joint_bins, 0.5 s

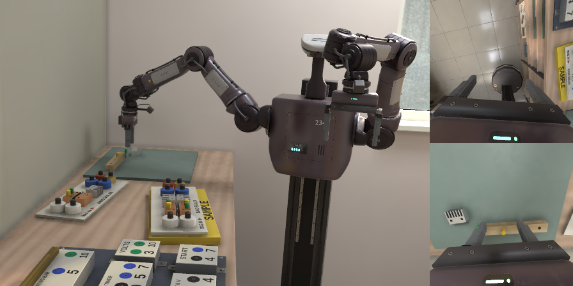R joints 8 137 -104 76 4 60 -24, -17 -762 103, 1 1 -100, 95 30 1, 67. L joints 156 5 -143 76 -84 72 130, 493 137 318, 0 0 -100, 0 -100 0, 110. Torso joints 613. Base. Camera 1749 155 560, -93 -29 -22, -30 95 5

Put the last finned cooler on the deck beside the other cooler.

192 94 56 53 140 154 94 156 128 128 128 127 128 128 128 255 128 128 128 128
